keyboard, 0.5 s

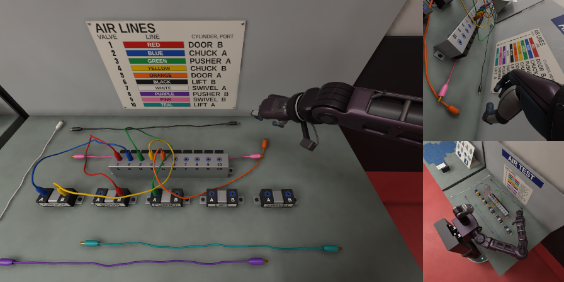R 157 392 401, 13 88 46, -91 -7 40, 15, tips 14 20 91, 14 59 91, 5 37 62, -8 34 55, -18 33 50. Base. Head 0 50. Camera 534, 0 77 64, 100 0 0

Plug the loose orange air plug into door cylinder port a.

> d8 f88 w1 i11 q4 l8
